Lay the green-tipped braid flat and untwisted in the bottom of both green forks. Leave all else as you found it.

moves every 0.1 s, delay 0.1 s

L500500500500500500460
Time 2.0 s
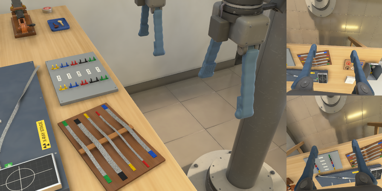C537 R506592443500600500531500405124e493533525 L539580362500600500531500405124e615530332

L494503502499499502460
L483509504498498505460
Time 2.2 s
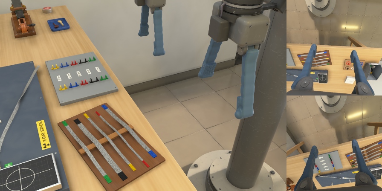C537 R506592443500600500531500405124e493533525 L539580362500600500531500405124e615530332

L469517509496496508460
L455525512494494512460
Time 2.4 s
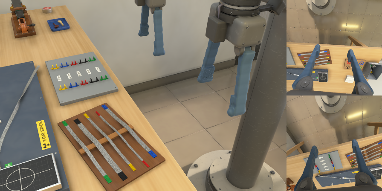C537 R506592443500600500531500405124e493533525 L536581363497600499532500405088e614531332

L446529514492492515460
L441532516491491517460
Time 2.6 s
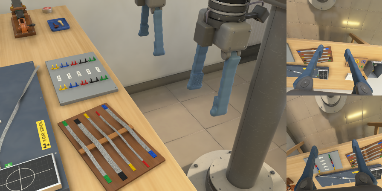C537 R506592443500600500531500405124e493533525 L529585365492600495536499407068e611534334

L439532516491491518475
L439532517491491518500e470537526
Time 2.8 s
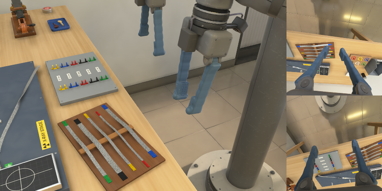C537 R506592443500600500531500405124e493533525 L520590367483598490540497409034e606538337

L439532516491492518500
L440533517491492519500
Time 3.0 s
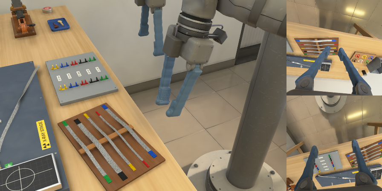C537 R506592443500600500531500405124e493533525 L510595370475596484545497411030e601543340

L441534516491492519500
L443536516491492518500
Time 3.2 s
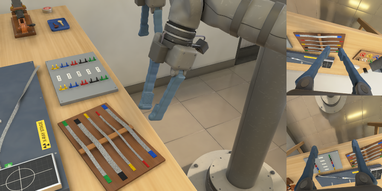C537 R506592443500600500531500405124e493533525 L501601372468592479549497413030e596549345

L447536515491492517500
L453535514492493515500
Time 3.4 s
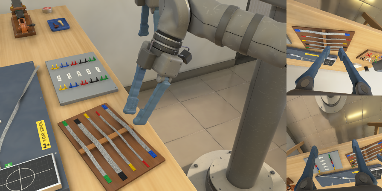C537 R506592443500600500531500405124e493533525 L492606374461588473554498416030e592554351

L462530511494495512500
L471525508495497509500
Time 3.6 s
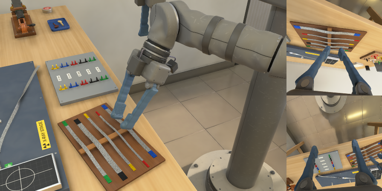C537 R506592443500600500531500405124e493533525 L484612377456583467557498418030e587559357

L481518505497498507500
L489510503
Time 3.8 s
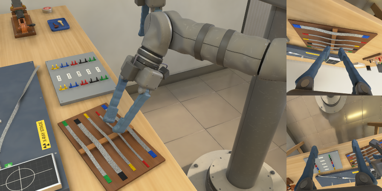C537 R506592443500600500531500405124e493533525 L479617378452580464559499419030e584562362

hold
hold
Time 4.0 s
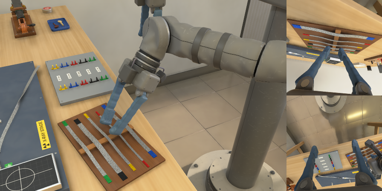C537 R506592443500600500531500405124e493533525 L478617378451579464559500419030e584563363

hold
hold
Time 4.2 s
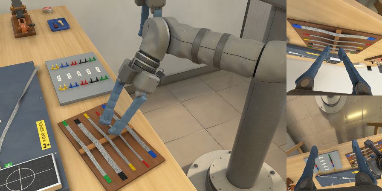C537 R506592443500600500531500405124e493533525 L478618379450579464559500419030e584563363

L499507499
L497513499
L497517499
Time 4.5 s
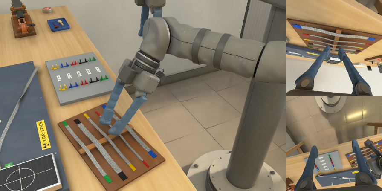C537 R506592443500600500531500405124e493533525 L478618378450579464559500419030e584563363

L497516500
L499513500
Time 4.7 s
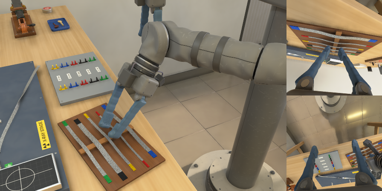C537 R506592443500600500531500405124e493533525 L477621378450579464559500419030e584564364

L499510500
L500507500
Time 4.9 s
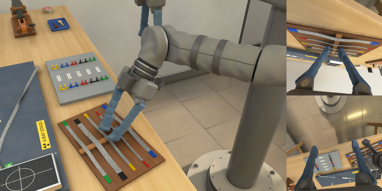C537 R506592443500600500531500405124e493533525 L477623378450579464559500419030e584565365

hold
hold
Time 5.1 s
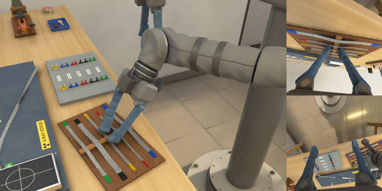C537 R506592443500600500531500405124e493533525 L477624378450579463559500419030e584566365

hold
L500502500500500500490
L500502500500500500490
L500501500500500500490
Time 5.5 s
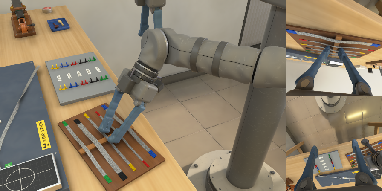C537 R506592443500600500531500405124e493533525 L477624378450579463559500419030e584566365

hold
L500501500500500500490
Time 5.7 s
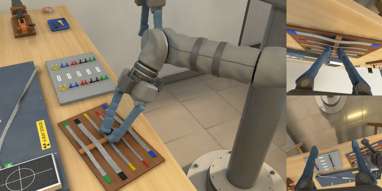C537 R506592443500600500531500405124e493533525 L477624378450579463559500419021e584566365

L500501500500500500490
hold
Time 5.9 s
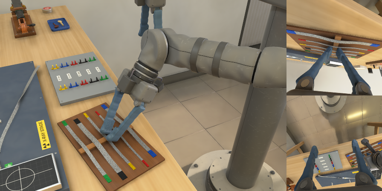C537 R506592443500600500531500405124e493533525 L477624378450579463559500419016e584566365

hold
hold
L500501501500500500490
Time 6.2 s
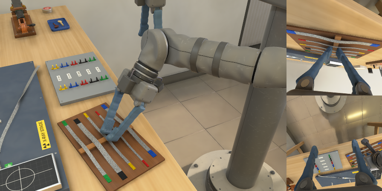C537 R506592443500600500531500405124e493533525 L477624378450579463559500419015e584566365

Le499496499
hold
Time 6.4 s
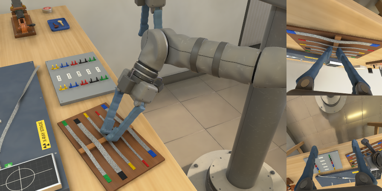C537 R506592443500600500531500405124e493533525 L477624378450579463559500419015e584566365

hold
hold
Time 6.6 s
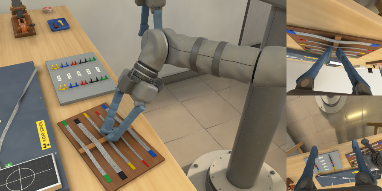C537 R506592443500600500531500405124e493533525 L477624378450578463559500419015e584565365

R498501493498496501460 L504501502500501499500
R495503486496491502460 L509501505500503499500
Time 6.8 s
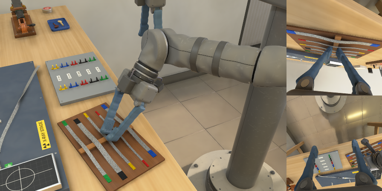C537 R506592443500600500531500405124e493533525 L477624378450578463559500419015e584565365

R492505476494485503460 L516501508500505500500
R489507468492480503500 L521501510500507500500
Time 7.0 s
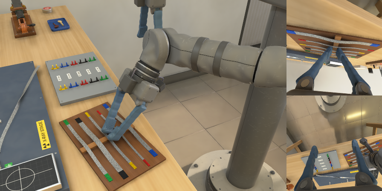C537 R505592440499600498536498407119e493534525 L478624379450579464558500418015e584565364

R488508463491477504460 L527501512500509500500
R488508461490476504460 L531501515501511499500
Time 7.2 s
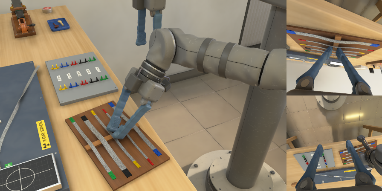C537 R503594435498600493546495411084e494537523 L482624381448578466555500416015e587566362

R488508461490476505460 L532501515501511499500
R488508461490476505460 L530501514501510499500
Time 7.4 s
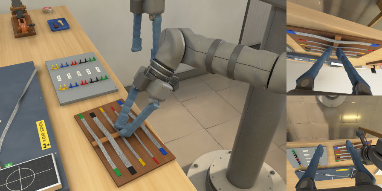C537 R501595429497599488558492419077e494541520 L486624383446578469550500413015e590567359

R488509461489475505460e509530485 L524501511500508499500
R488509461489475505472e509530485 L519501508
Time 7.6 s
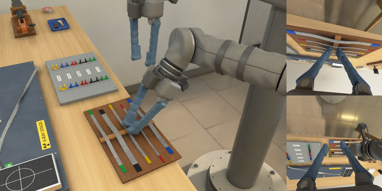C537 R499596423497598483568489428038e495545517 L491624385445579472545500411015e594567356

R488509462489475505500e510529485 L512501505500503500500
R488508462489476505500e510526484
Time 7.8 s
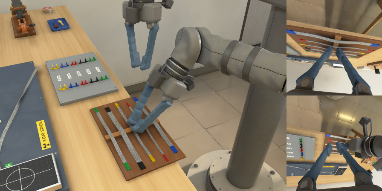C537 R497597417498597476578487439016e497549515 L494624387444579474542500409015e597568354

R488508462489476505500
R488508461489476505500
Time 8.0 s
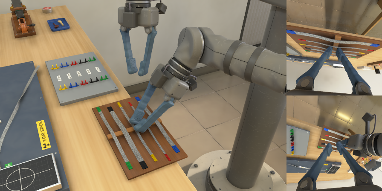C537 R495599411499596471586486450016e498554512 L495624387444579474541500409015e598568353

R488508462489476505500
R488508462490476505500
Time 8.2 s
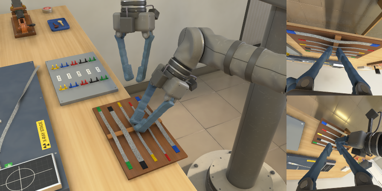C537 R494600405501594466592485463016e500557509 L495624387444579474541500409015e598568353

R489508463490475505500
R489509463489475505500
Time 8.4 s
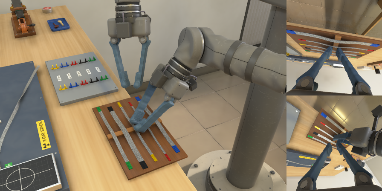C537 R492601399504592461596486477016e501560506 L495624387444579474541500409015e598568353

R489510464489475505500
R489512464489476505500
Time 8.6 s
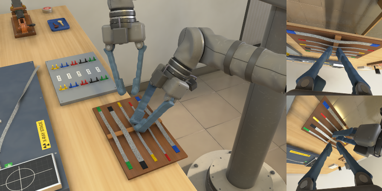C537 R490603393508590457599487491016e503561502 L495624387444579474541500409015e598568353

R490514465489476505500
R490517466489476505500
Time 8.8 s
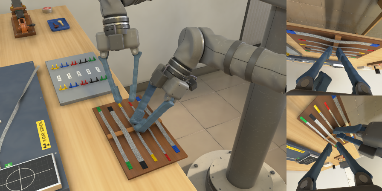C537 R488605387512588453599490505016e505563497 L495624387444579474541500409015e598568353

R489522465490477505500
R488526464490478505500
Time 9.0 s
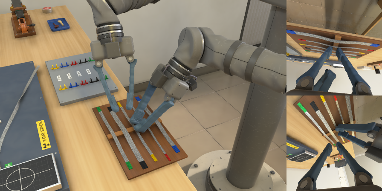C537 R487607382516585450598492519016e507564492 L495624387444579474541500409015e598568353

R490527468491481504500
R493524475493485504500
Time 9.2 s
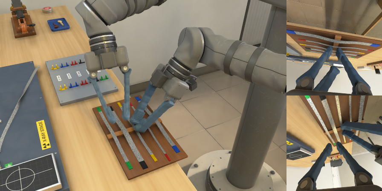C537 R485611376521583448595496531016e510564485 L495624387444579474541500409015e598568353

R496516485
R498508492
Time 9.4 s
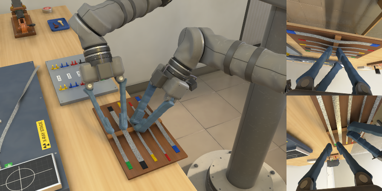C537 R484615373524581447592498540016e513562478 L495624387444579474541500409015e598568353

hold
hold
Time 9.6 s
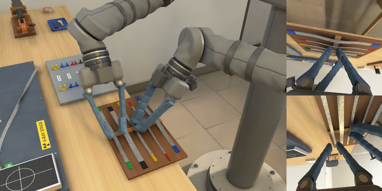C537 R483617371524581447591500541016e514561476 L495624387444579474541500409015e598568353

R500500499500500500500
hold
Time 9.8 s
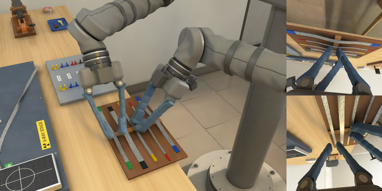C537 R483617371524581446591500541016e514561476 L495624387444579474541500409015e598568353

hold
hold
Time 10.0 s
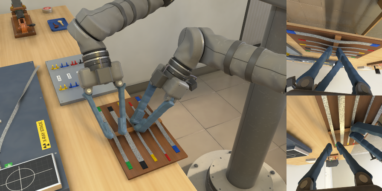C537 R483617371524581447591500541016e514561475 L495624387444579474541500409015e598568353

R500505500
R501510501
R502517501500499500500
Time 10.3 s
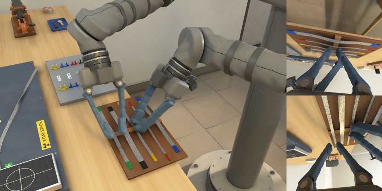C537 R483617371524581446591500541016e514561475 L495624387444579474541500409015e598568353

R502519501
R502518501
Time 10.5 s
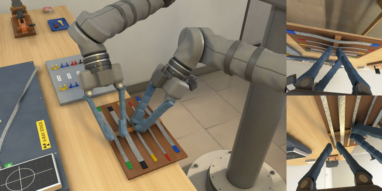C537 R484619371524581447591500541016e515562475 L495624387444579474541500409015e598568353

R502514501
R501509501
